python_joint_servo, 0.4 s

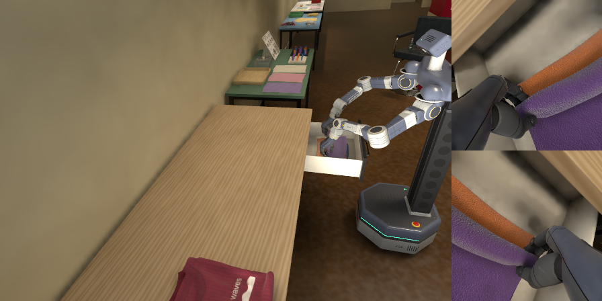R joints 34 72 -101 82 56 -66 57, 521 -127 717, -31 0 -95, 95 0 -31, 7, tips 18 36 125, 22 58 126, 3 57 125, -12 51 121, -28 53 109. L joints 34 72 -101 82 56 -65 57, 522 127 717, -30 0 -95, -95 0 30, 9, tips 17 -37 124, 21 -61 125, 4 -61 125, -13 -56 122, -28 -57 109. Torso joints 482. Base. Camera 610 1800 1801, 30 -79 -54, -95 -30 -9
right.servo_j([0.591, 1.249, -1.761, 1.429, 0.984, -1.146, 0.996])
right.gripper.move(0.007)
right.move_thumb(0.018, 0.036, 0.125)
right.move_index(0.022, 0.058, 0.126)
right.move_middle(0.003, 0.057, 0.125)
right.move_ring(-0.012, 0.051, 0.121)
right.move_little(-0.028, 0.053, 0.109)
left.servo_j([0.588, 1.252, -1.765, 1.428, 0.981, -1.141, 1.002])
left.gripper.move(0.009)
left.move_thumb(0.017, -0.037, 0.124)
left.move_index(0.021, -0.061, 0.125)
left.move_middle(0.004, -0.061, 0.125)
left.move_ring(-0.013, -0.056, 0.122)
left.move_little(-0.028, -0.057, 0.109)
torso.move(0.482)
base.move(0.000, 0.000, 0.000)

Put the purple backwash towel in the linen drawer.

right.servo_j([0.595, 1.245, -1.767, 1.440, 0.931, -1.125, 1.025])
right.gripper.move(0.072)
right.move_thumb(0.015, -0.002, 0.124)
right.move_index(0.020, 0.094, 0.126)
right.move_middle(0.004, 0.088, 0.126)
right.move_ring(-0.013, 0.087, 0.123)
right.move_little(-0.029, 0.088, 0.109)
left.servo_j([0.597, 1.246, -1.772, 1.443, 0.926, -1.114, 1.031])
left.gripper.move(0.077)
left.move_thumb(0.015, 0.002, 0.124)
left.move_index(0.021, -0.095, 0.125)
left.move_middle(0.004, -0.093, 0.125)
left.move_ring(-0.012, -0.088, 0.122)
left.move_little(-0.027, -0.090, 0.108)
